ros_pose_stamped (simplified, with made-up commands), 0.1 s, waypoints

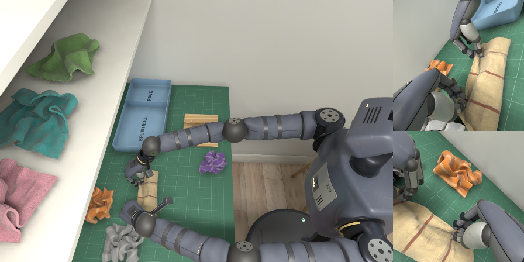R 771 -101 808, -15 5 -99, 98 17 -14, 0, tips 15 41 125, 24 52 126, 6 52 126, -10 43 56, -22 42 51. L 754 35 812, 5 -13 -99, -75 65 -12, 0, tips 15 -41 123, 23 -55 124, 6 -54 124, -10 -43 56, -22 -42 51. Base. Camera 513 447 1840, 3 -63 -78, -100 -4 0
right_pose: {position: {x: 0.7715, y: -0.1015, z: 0.8083}, orientation: {x: -0.645, y: -0.760, z: 0.028, w: 0.072}}
right_gripper: {position: 0.0000}
right_thumb: {thumb_x: 0.0151, thumb_y: 0.0408, thumb_z: 0.1253}
right_index: {index_x: 0.0241, index_y: 0.0521, index_z: 0.1260}
right_middle: {middle_x: 0.0058, middle_y: 0.0517, middle_z: 0.1261}
right_ring: {ring_x: -0.0098, ring_y: 0.0427, ring_z: 0.0557}
right_little: {little_x: -0.0217, little_y: 0.0416, little_z: 0.0509}
left_pose: {position: {x: 0.7536, y: 0.0355, z: 0.8122}, orientation: {x: 0.412, y: -0.908, z: 0.070, w: 0.006}}
left_gripper: {position: 0.0000}
left_thumb: {thumb_x: 0.0154, thumb_y: -0.0413, thumb_z: 0.1226}
left_index: {index_x: 0.0228, index_y: -0.0550, index_z: 0.1243}
left_middle: {middle_x: 0.0059, middle_y: -0.0540, middle_z: 0.1242}
left_ring: {ring_x: -0.0104, ring_y: -0.0426, ring_z: 0.0560}
left_little: {little_x: -0.0218, little_y: -0.0415, little_z: 0.0507}
base: {forward: 0.0000, left: 0.0000, turn_left: 0.000}

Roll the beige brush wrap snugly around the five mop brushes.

right_pose: {position: {x: 0.7636, y: -0.1038, z: 0.7983}, orientation: {x: -0.655, y: -0.751, z: 0.029, w: 0.073}}
right_gripper: {position: 0.0006}
right_thumb: {thumb_x: 0.0161, thumb_y: 0.0546, thumb_z: 0.1207}
right_index: {index_x: 0.0220, index_y: 0.0446, index_z: 0.1232}
right_middle: {middle_x: 0.0054, middle_y: 0.0450, middle_z: 0.1227}
right_ring: {ring_x: -0.0099, ring_y: 0.0429, ring_z: 0.0554}
right_little: {little_x: -0.0214, little_y: 0.0416, little_z: 0.0509}
left_pose: {position: {x: 0.7456, y: 0.0351, z: 0.8002}, orientation: {x: 0.412, y: -0.908, z: 0.070, w: 0.006}}
left_thumb: {thumb_x: 0.0159, thumb_y: -0.0452, thumb_z: 0.1215}
left_index: {index_x: 0.0223, index_y: -0.0523, index_z: 0.1233}
left_middle: {middle_x: 0.0055, middle_y: -0.0515, middle_z: 0.1232}
left_ring: {ring_x: -0.0106, ring_y: -0.0429, ring_z: 0.0556}
left_little: {little_x: -0.0213, little_y: -0.0415, little_z: 0.0507}
base: {forward: 0.0000, left: 0.0000, turn_left: -0.001}
